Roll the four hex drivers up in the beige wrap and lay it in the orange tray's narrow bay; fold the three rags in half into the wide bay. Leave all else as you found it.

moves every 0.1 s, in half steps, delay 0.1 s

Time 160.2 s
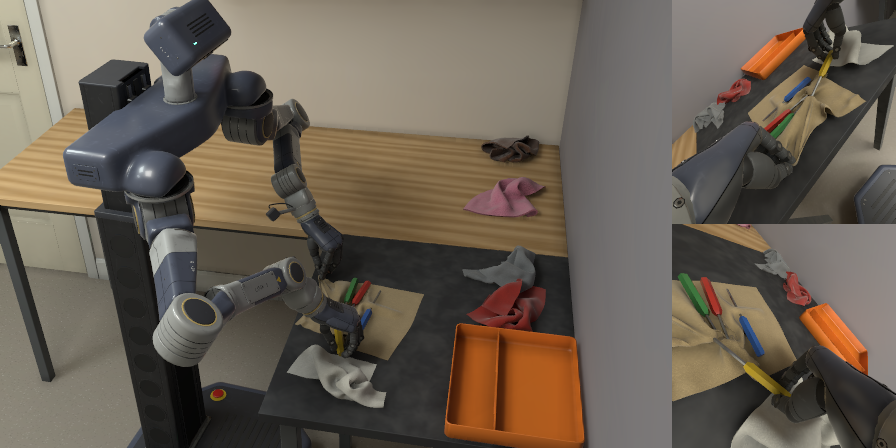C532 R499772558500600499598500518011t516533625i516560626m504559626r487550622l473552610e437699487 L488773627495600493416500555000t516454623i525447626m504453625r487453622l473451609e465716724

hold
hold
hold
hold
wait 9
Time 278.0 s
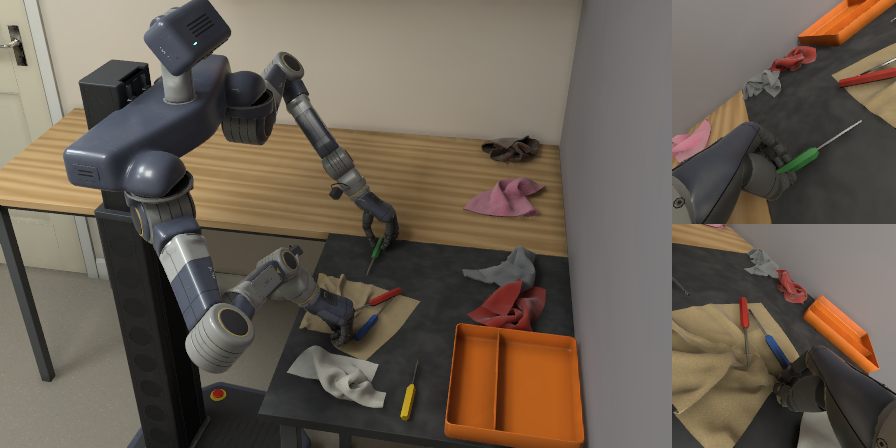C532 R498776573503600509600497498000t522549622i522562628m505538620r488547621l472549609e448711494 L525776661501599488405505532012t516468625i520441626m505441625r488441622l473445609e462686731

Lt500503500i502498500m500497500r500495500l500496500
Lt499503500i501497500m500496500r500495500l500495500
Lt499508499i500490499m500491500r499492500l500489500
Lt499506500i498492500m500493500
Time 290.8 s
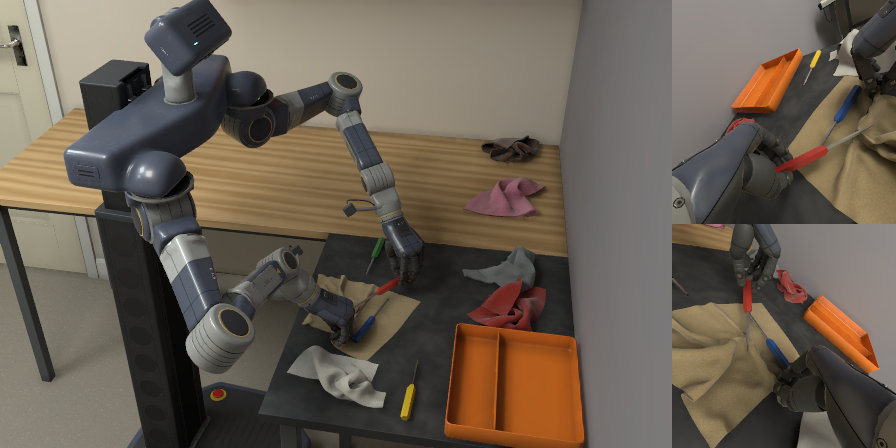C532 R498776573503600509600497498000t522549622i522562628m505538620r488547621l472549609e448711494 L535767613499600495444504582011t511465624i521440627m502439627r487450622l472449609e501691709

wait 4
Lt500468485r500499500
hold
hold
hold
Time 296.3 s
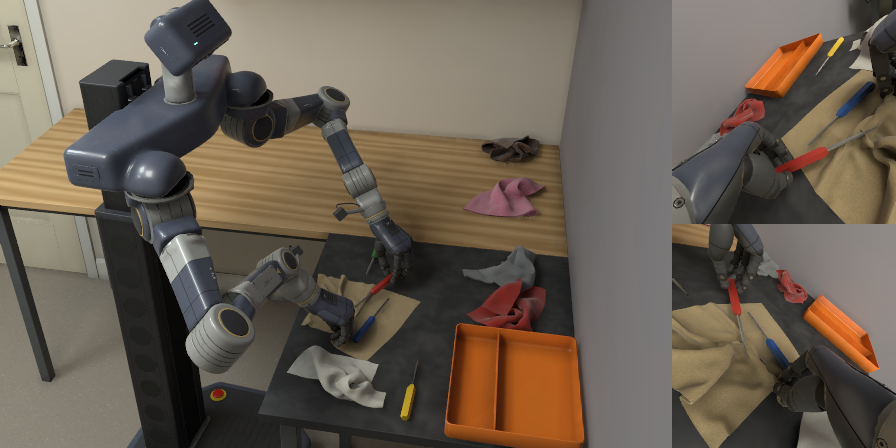C532 R498776573503600509600497498000t522549622i522562628m505538620r488547621l472549609e448711494 L529769618499600493425504566011t510465624i521440627m502439628r487449622l472449609e492703714

L475510516502476500500
L473510516502474500500
L475512512500478500500
L479514510500484500500
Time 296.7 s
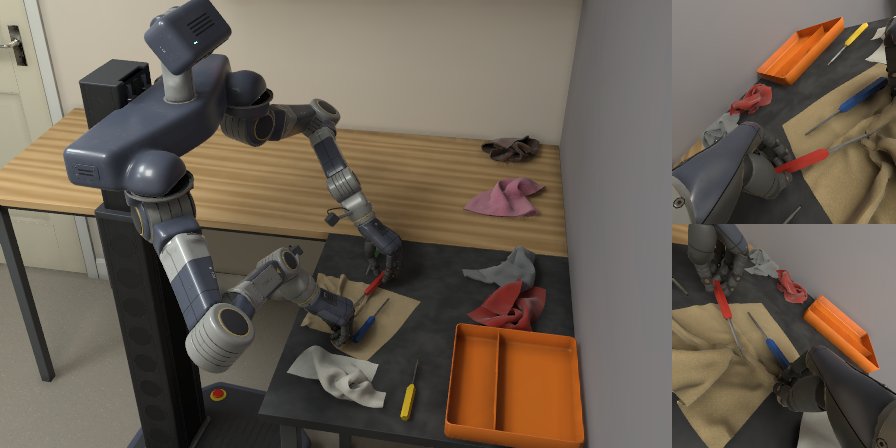C532 R498776573503600509600497498000t522549622i522562628m505538620r488547621l472549609e448710494 L524772621500600493415503552011t509466624i521441627m502438628r486448623l472449609e485712716

L488516505502490500500t505468485r500502500
L496518502
L498514500
hold
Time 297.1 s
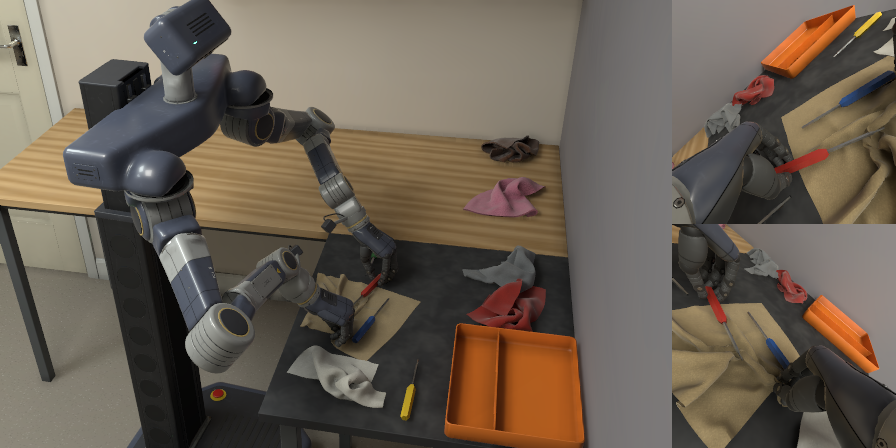C532 R498776573503600509600497498000t522549622i522562628m505538620r488547621l472549609e448710494 L522775622500600493410503544011t509466624i521441627m502438628r486448623l472449609e482718715

hold
hold
Lt506469488i499523490m502514494r501501499
Lt502485495i500511496m501507497
Lt501500500i501500500m500499500r500499500
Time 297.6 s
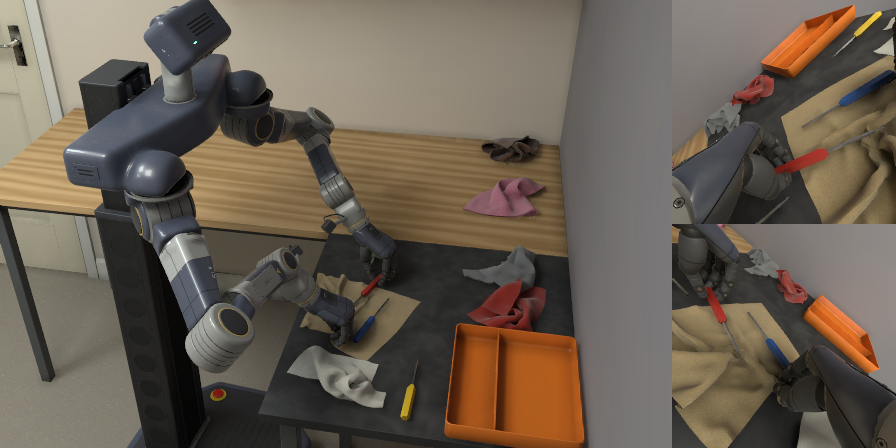C532 R498776573503600509600497498000t522549622i522562628m505538620r488547621l472549609e448710494 L522775622500600493410503544011t508466624i518441627m502438628r486448623l472449609e481718715

Lt500501500i502499500m500498500r500498500l500498500
Lt499502500i500497500m500497500r500497500l500496500
Lt499502499i500497499m500495500r500496500l500495500
Lt502507499i500492499m500492499r501492499l500491500
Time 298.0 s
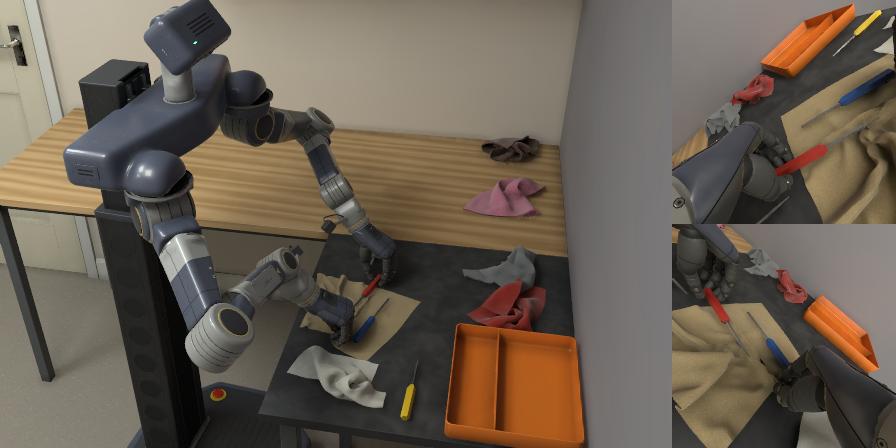C532 R498776573503600509600497498000t522549622i522562628m505538620r488547621l472549609e448710494 L522776623500600494410503544017t509469624i520438627m502437627r486445623l472446609e481718715

Lt504508500i500492499m501490499r501488499l500487500
Lt505504500i500495499m501493498r501491499l500490500
Lt504501501m502498499r501492500l500491500
Li500501500m501502500r500496500
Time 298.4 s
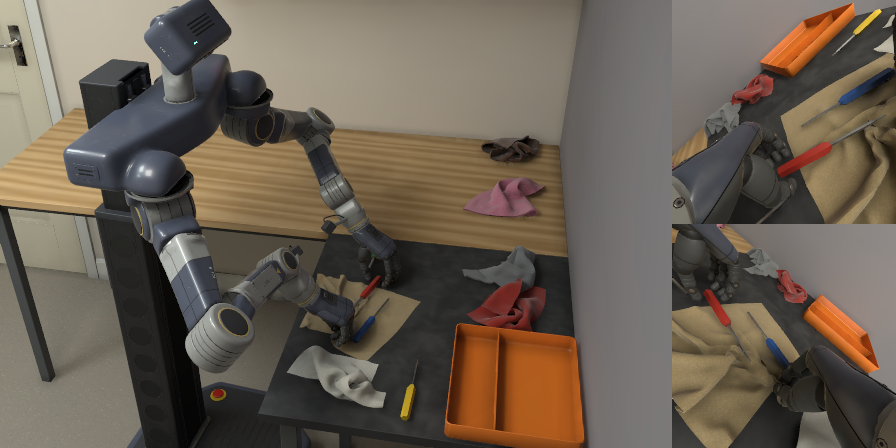C532 R498776573503600509600497498000t522549622i522562628m505538620r488547621l472549609e448710494 L522776623500600494411503545031t513476624i521431625m503428625r487434622l472434609e482719715

Lt501499500m501503500
Lm500503500
hold
hold
L493494489496508498500
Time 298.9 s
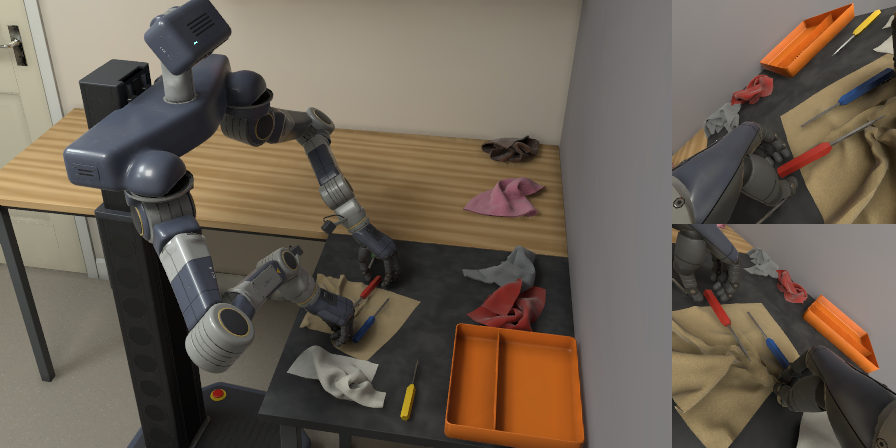C532 R498776573503600509600497498000t522549622i522562628m505538620r488547621l472549609e448710494 L522776623500600494411503545028t515475624i520432626m504431625r487431622l472430609e482718715

L488490479494514496500
L484492475496510498500
L482496473e517510483
L484500477
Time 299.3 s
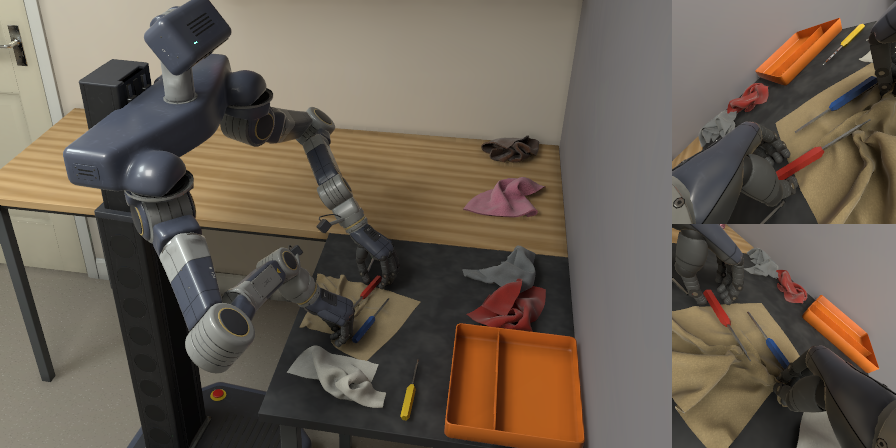C532 R498776573503600509600497498000t522549622i522562628m505538620r488547621l472549609e448710494 L520775619501600491414506550028t515475624i520432626m504431625r487431622l472430609e482719715

L487500483
L493502489
L496504496
L498504500
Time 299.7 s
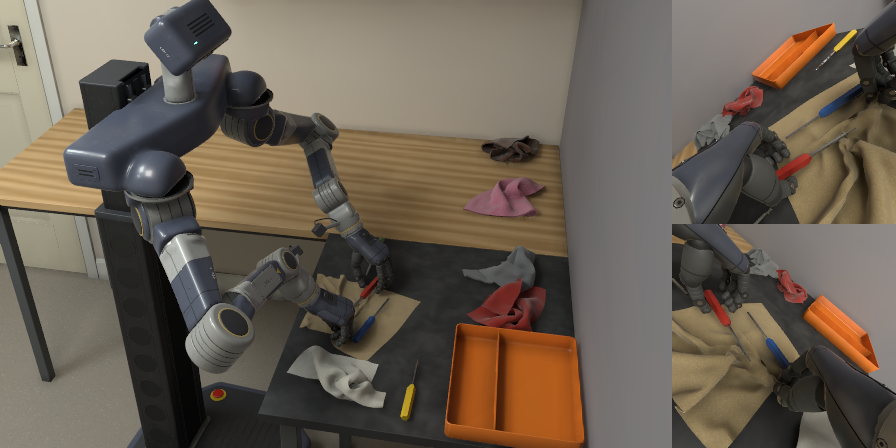C532 R498776573503600509600497498000t522549622i522562628m505538620r488547621l472549609e448710494 L517775615501600491414506550028t515475624i520432626m504431625r487431622l472430609e484721712

hold
hold
Lt500497500i501505500m500504500r500505500l500504500
Lt500496500m500505500r500506500l500505500
Li500506500m500505500r500506500l500505500
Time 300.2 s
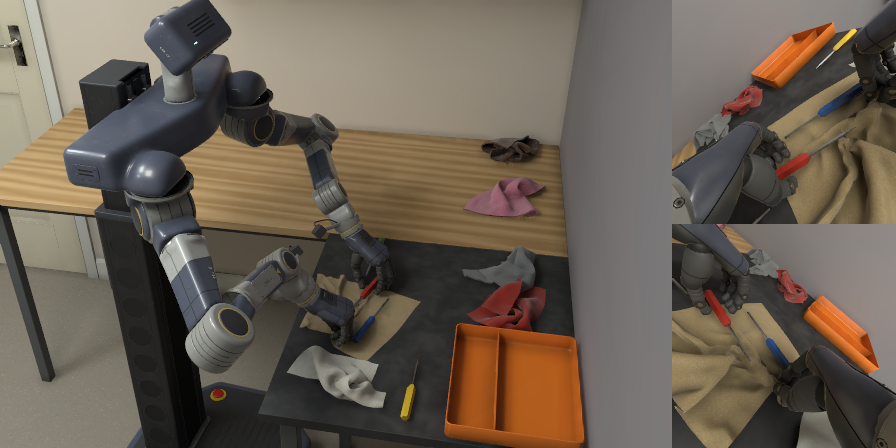C532 R498776573503600509600497498000t522549622i522562628m505538620r488547621l472549609e448710494 L517775615501600491414506550026t515474624i521433626m504432625r487432622l472431609e484722712

Lt500497500i500506500m500505500r500506500l500505500
Lt500497500i500506500m500505500r500506500l500505500
Lt500497501i500506500m500505500r500506500l500505500
Lt500501500i500501499m500505500r501507499l500505500
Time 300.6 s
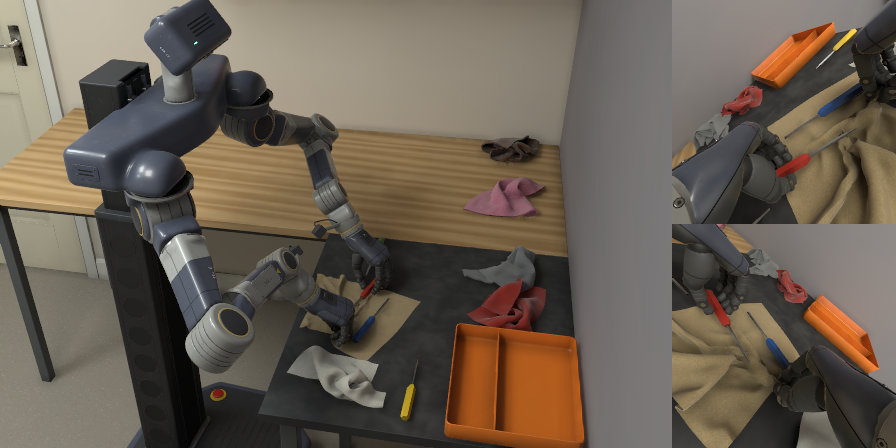C532 R498776573503600509600497498000t522549622i522562628m505538620r488547621l472549609e448710494 L517775615501600491414506550016t515471624i521440626m504439625r487440622l472438609e484722712

Lm500506500r501501499l500505500
Lt502482495i499511497m500504498r501503499l500506500
Lt503466488i499519494m501507496r500504498
Lt505456479i498524490m501510494r500505498
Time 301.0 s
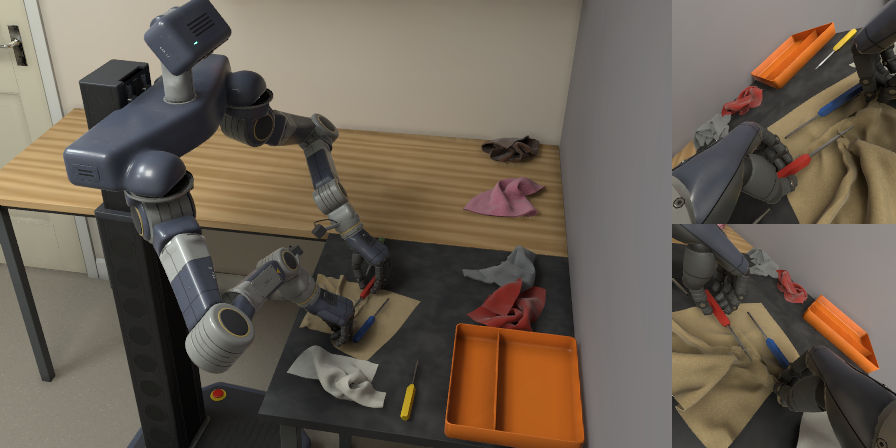C532 R498776573503600509600497498000t522549622i522562628m505538620r488547621l472549609e448710494 L517775615501600491414506550014t515471625i521442625m504443626r488444621l472444609e484721712

Li498525488m501511494l501502500
Lt505457478m500512494
Lr501505498l500501500
Li499527488m501513494l500502500
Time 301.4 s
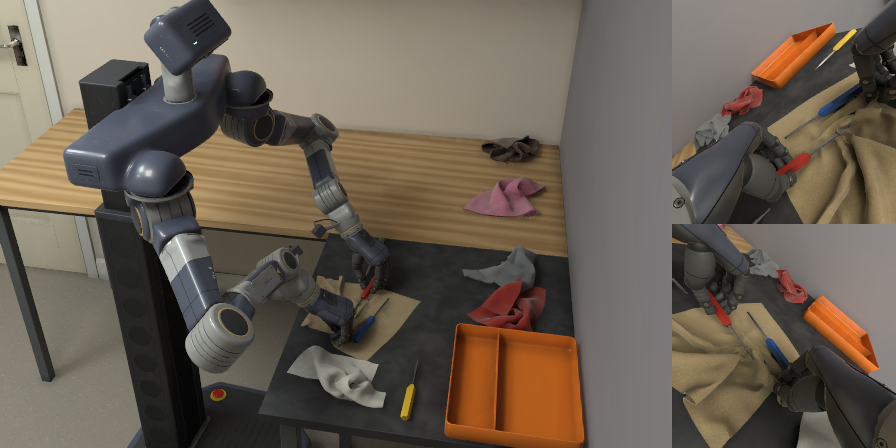C532 R498776573503600509600497498000t522549622i522562628m505538620r488547621l472549609e448710494 L517775615501600491414506550011t516468624i520442626m504443626r487444621l473447609e484721712

hold
hold
Lt505457478i498528487m501514493l500501500
hold
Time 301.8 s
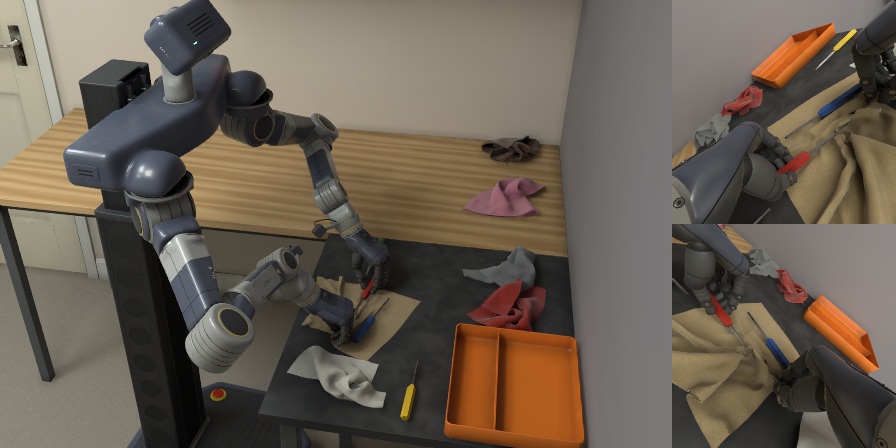C532 R498776573503600509600497498000t522549622i522562628m505538620r488547621l472549609e448710494 L517775615501600491414506550011t516468624i522442627m504443626r488445621l473449609e484721712

L502498506
L509492517502500498500
L514490525
L516492531
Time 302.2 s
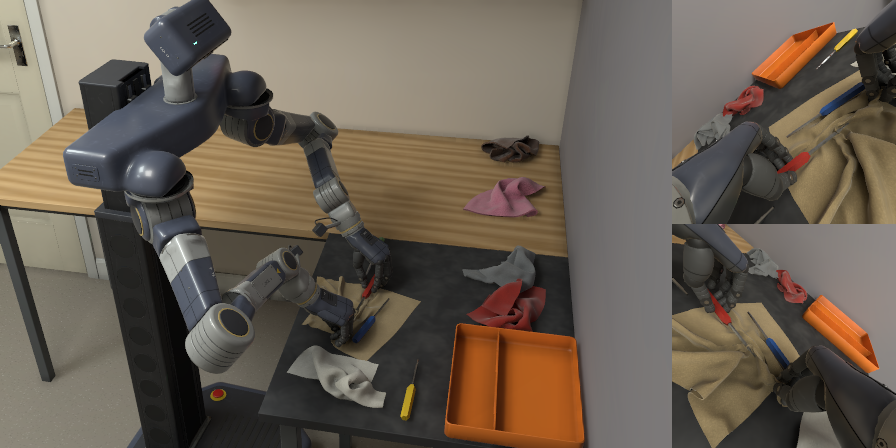C532 R498776573503600509600497498000t522549622i522562628m505538620r488547621l472549609e448710494 L518775616501600491414506551011t517468624i521441627m503443626r488445621l473450609e484720713

L518494533
L521496540
L527496546i498530486l500501500
L522500548t500471484i498522490m501510496
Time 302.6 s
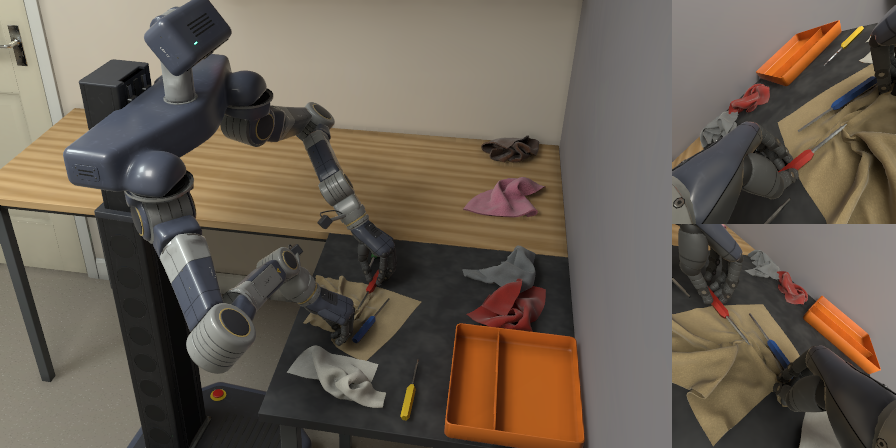C532 R498776573503600509600497498000t522549622i522562628m505538620r488547621l472549609e449711495 L522773622502600491414506551000t520456621i521448625m504447624r488447620l473450609e481714718

L523498544i498525489r500501500l500497500
L525498544t502474484i498526488m500501500e492452519
L518498531t503472483i497526487m500502499r500501500e497464512
Lr500501500e500486504
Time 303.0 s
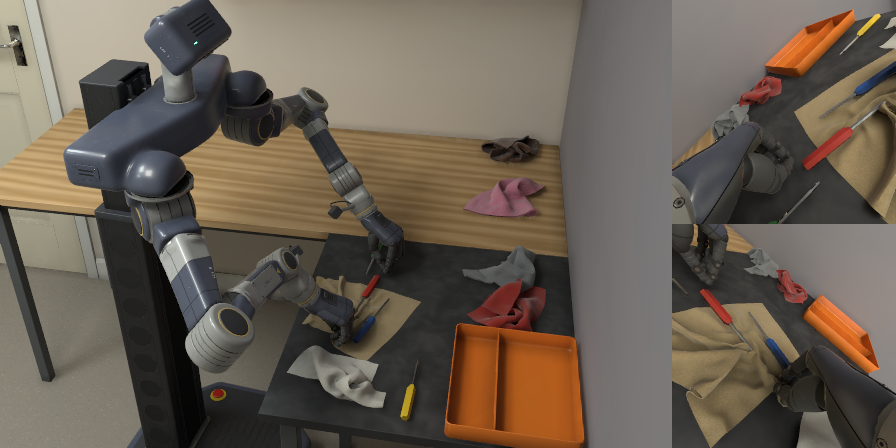C532 R498776573503600509600497498000t522549622i522562628m505538620r488547621l472549609e448710494 L528773633502600492414506550000t518452620i521446626m505456620r488449620l473448609e477705723

Lt503472483
Lm500502500r500501500
Lt502478487i498522490m500500501
Lt501485492i499517493m500498502r500499501
L496496498t500489494i499514495m500497502l500499500
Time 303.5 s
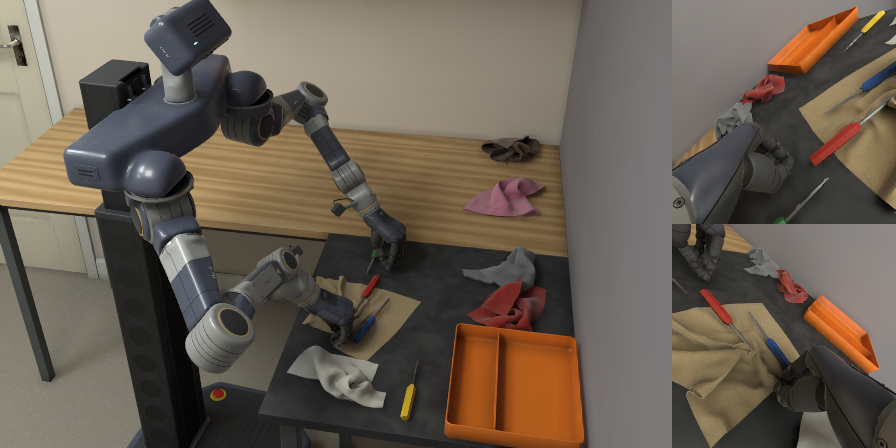C532 R498776573503600509600497498000t522549622i522562628m505538620r488547621l472549609e448710494 L528773634502600491414506550000t517452621i521446626m504458621r488451620l472447609e477704724

L491488489t499499498i498505498m499491503r499493501l499495500
L486482479t498515501i498493500m499487502r499488501l499490500
L484482475t498523502i500484501m500478504r500484501l501489500
L484488473t498521503i501484502m500484502r500490500l500491500
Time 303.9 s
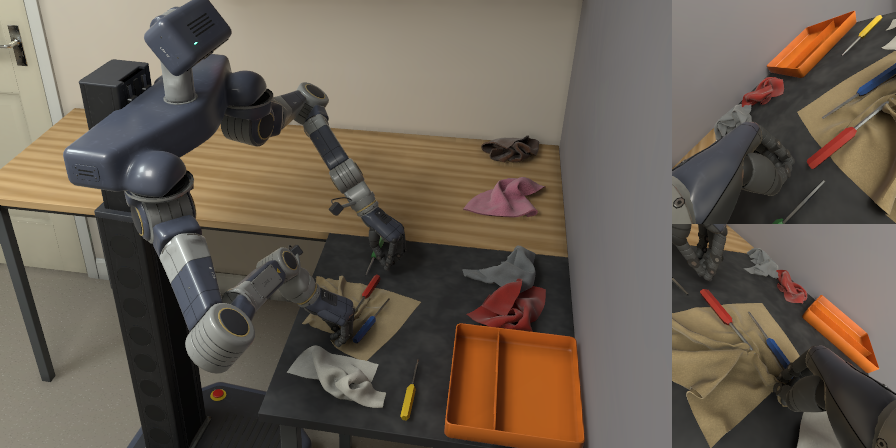C532 R498776573503600509600497498000t522549622i522562628m505538620r488547621l472549609e448710494 L527771632502600491414506550000t516456620i522446626m504450623r487444621l472442609e478704723

L482492469500498500500t499511502i499491500m501490501r500494500l501492500
L480496466500494500500l500495500
L479496462500492502500
L477498460500490502500i500500499
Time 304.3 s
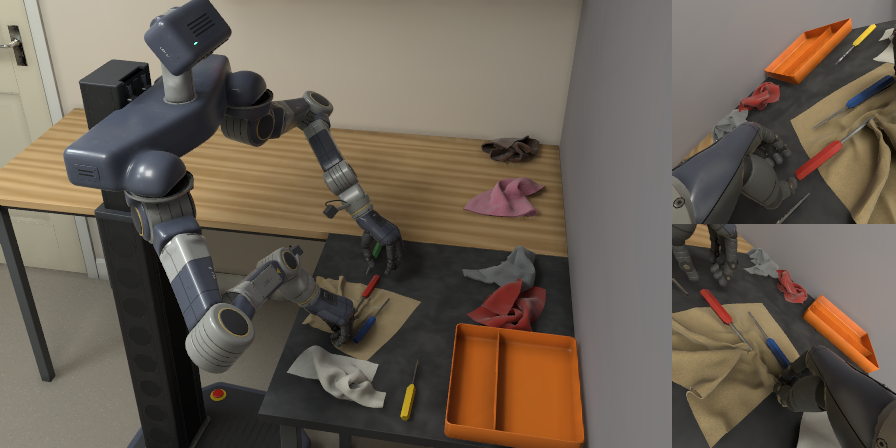C532 R498776573503600509600497498000t522549622i522562628m505538620r488547621l472549609e448710494 L523769626502600491413506549028t514475623i522431627m504433625r487433621l473431609e481710719

L477498460502488502500t501499501i500501499e531538460
L479498460502488502500e535532461
R498500500 L483500465500492500500t501499501
L484500469500496500500
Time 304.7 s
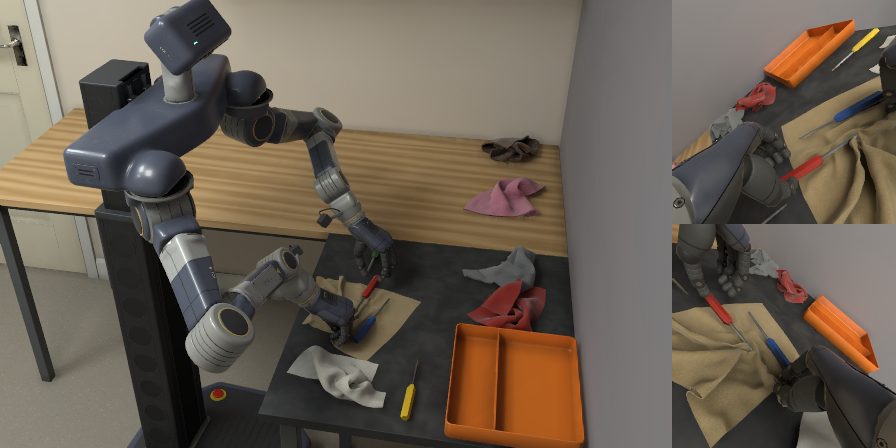C532 R498776573503600509600497498000t522549622i522562628m505538620r488547621l472549609e448710494 L519769617501600492409504541027t515475624i521432626m504432625r487432621l473430609e488718711

L486502475t500499500
L488508479
L489514481500500500500
L493520487
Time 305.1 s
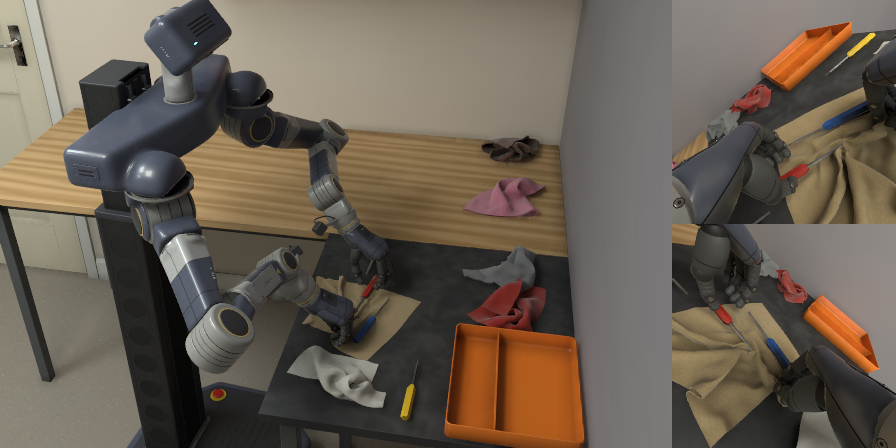C532 R498776573503600509600497498000t522549622i522562628m505538620r488547621l472549609e448710494 L516770611501600492408504539027t515474624i521432626m504432625r487432621l473430609e491723705

L494528494
L498530500
L498518502
hold
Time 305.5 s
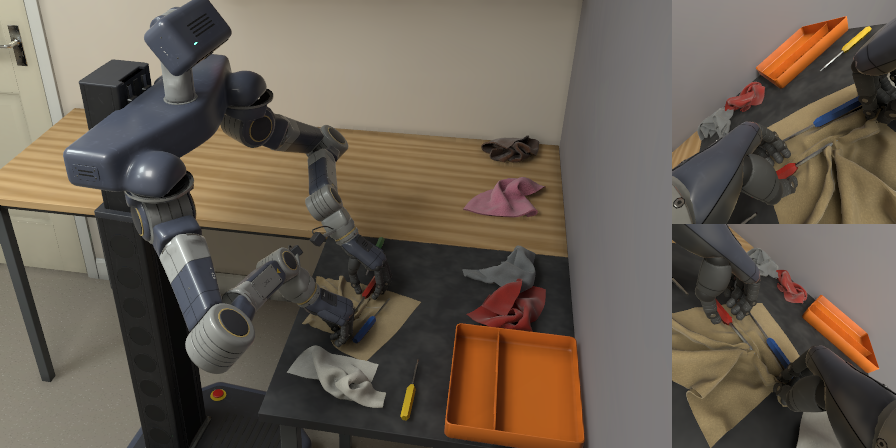C532 R498776573503600509600497498000t522549622i522562628m505538620r488547621l472549609e448710494 L515775609501600492408504539026t515474624i521432626m504432625r487432621l473430609e490726703

hold
hold
Lt500496500i500506500m500505500r500505500l500505500
hold
Lt500496500i500506500m500505500r500505500l500506500
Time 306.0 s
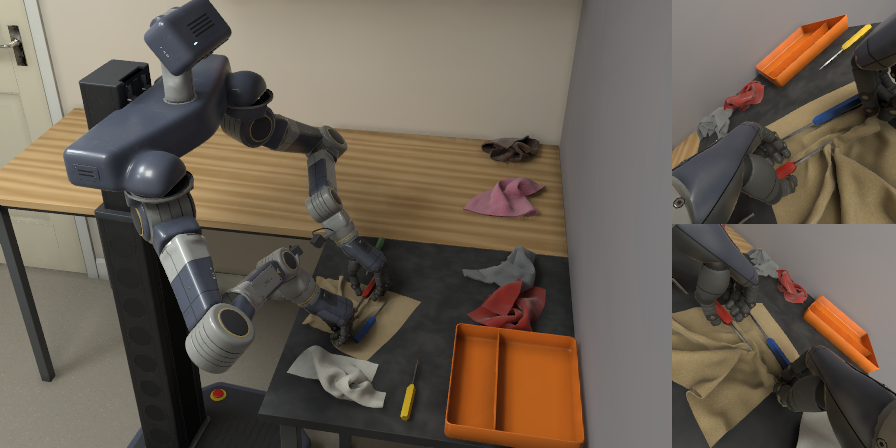C532 R498776573503600509600497498000t522549622i522562628m505538620r488547621l472549609e448710494 L515776609500600492408504539024t515473624i521434626m504434625r487433621l472431609e490726703

Lt500496500i500506500m500505500r500505500l500506500
Lt500499500i500506500m500505500r500505500l500506500
Lt500501500i500507499m500505500r500505500l500506500
Li499509499m500500499r500501500l500506500
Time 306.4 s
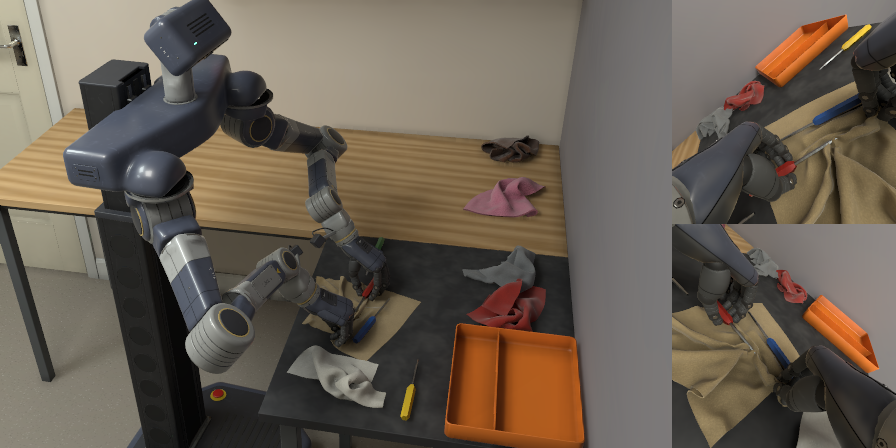C532 R498776573503600509600497498000t522549622i522562628m505538620r488547621l472549609e448710494 L515776609500600492408504539015t515470625i522440626m504440626r487440622l472440610e490726703

Li499508499r500499500l500506500
Lt500495499i499505499m500501500r500501500
Lt502478494i499512495m500506499r500503499
Lt504464485i499520490m500511496r501504498
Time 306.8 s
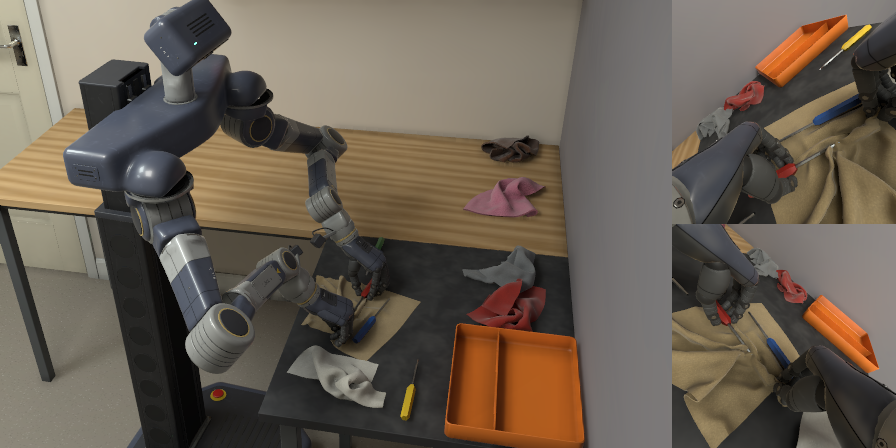C532 R498776573503600509600497498000t522549622i522562628m505538620r488547621l472549609e448710494 L515776609500600492408504539016t514473625i521444627m504441625r487441622l472447610e490726703

Lt506456478i498525487m500512494r501506498l500501500
Lt506458479r501504498
Lr500503499
Lm501512495l500501500
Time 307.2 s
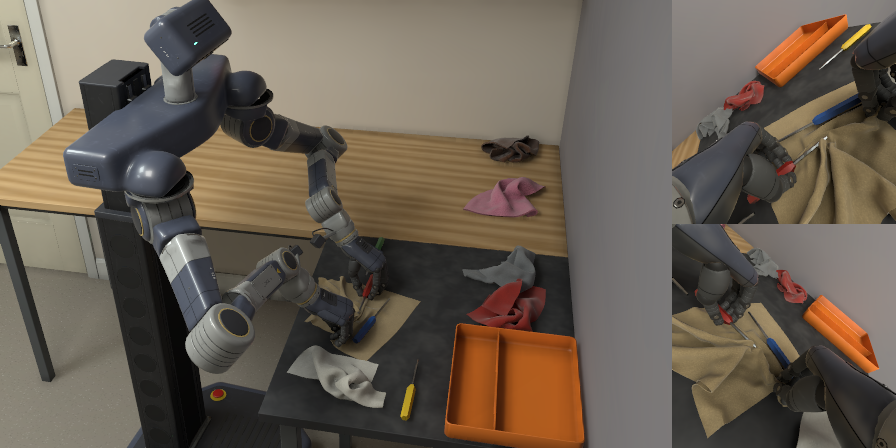C532 R498776573503600509600497498000t522549622i522562628m505538620r488547621l472549609e448710494 L515776609500600492408504539010t516468624i521442626m503443625r488444621l472448610e490726703

Lt504463483i497525489m502511495r500502499l500502500
Lt503470488i497521492m502510497r500502500
Lm501510496
Lt503469488i499523491m500511496l500501500
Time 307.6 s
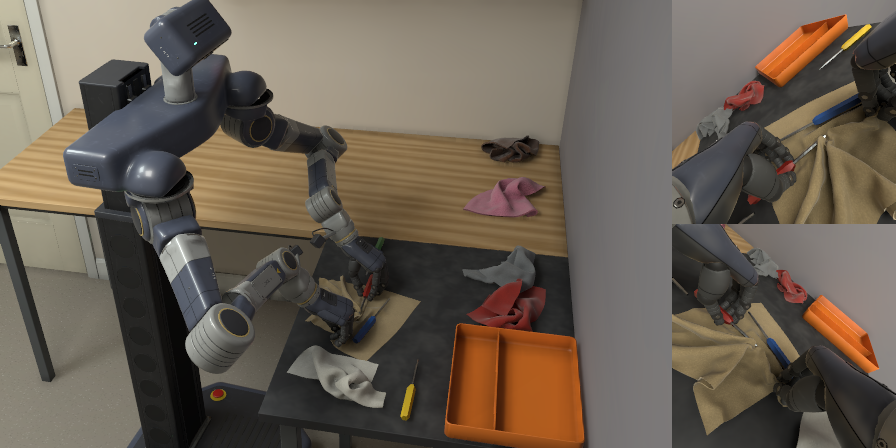C532 R498776573503600509600497498000t522549622i522562628m505538620r488547621l472549609e448710494 L515776609501600492408504539010t516468624i520442627m504443626r488444621l472450610e490726703

L500500500t505464485i503526490m501512495r500503499
Lt505462483i501527489
Lm501513494
Lt504466486i498523490m500512495
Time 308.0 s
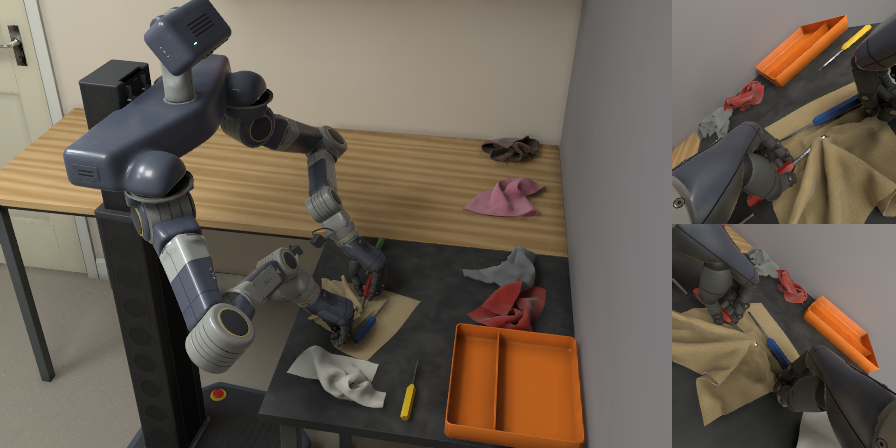C532 R498776573503600509600497498000t522549622i522562628m505538620r488547621l472549609e448710494 L515776609501600492408504539010t515469625i521443627m505443626r487445621l472450610e490726703

Li498524490
Lt505461482i498526488m500513494r501503499
Lt505458480i496527487m501514493
Lt506455477i495529486m501515493r501504499
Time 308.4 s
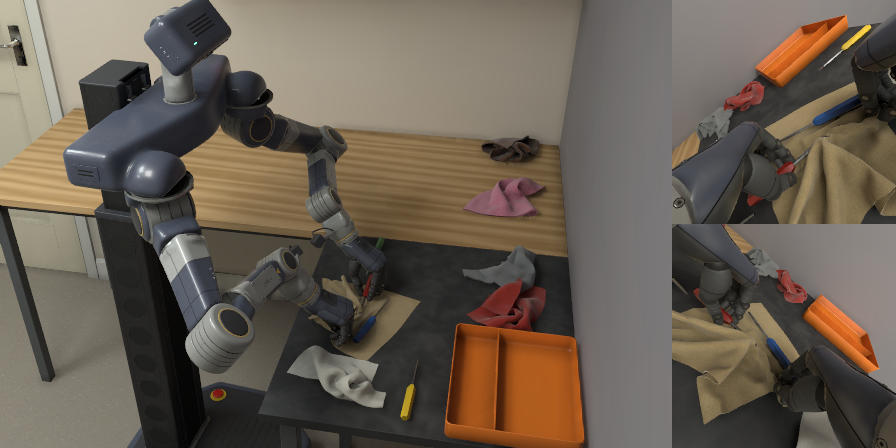C532 R498776573503600509600497498000t522549622i522562628m505538620r488547621l472549609e448710494 L515776609501600492408504539010t515469625i523444627m504444626r487445621l472451610e490726703

hold
hold
Lr500505498
hold
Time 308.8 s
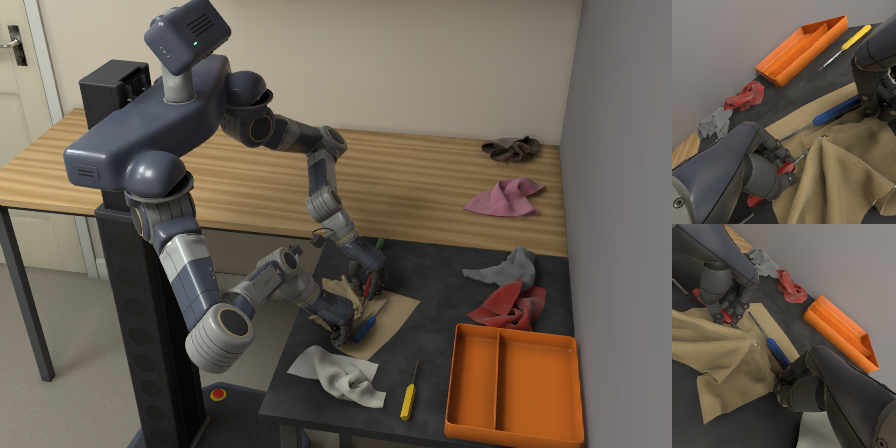C532 R498776573503600509600497498000t522549622i522562628m505538620r488547621l472549609e448710494 L515776609501600492408504539010t515469625i522444627m503444626r488446621l472451610e490726703

hold
L502494506
L503486512
L507486519t505457479i496528487
L508492523t506456478i496529487e496480520
